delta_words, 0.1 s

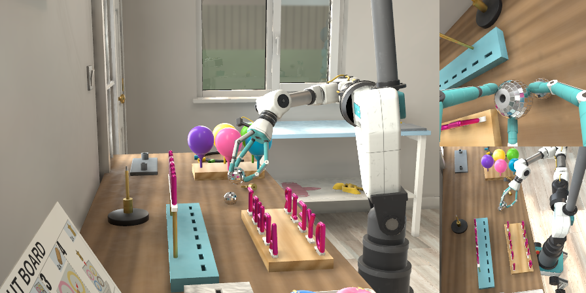R 54 391 1584, -48 74 -48, 52 68 52, 52, tips 0 -31 199, 28 16 199, -28 16 199. Base. Camera 493, 0 19 98, 100 0 0

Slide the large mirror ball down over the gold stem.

R left 74 up 28 near 31 cw 2 close 15t500507499i489494497m511494497 B500500500
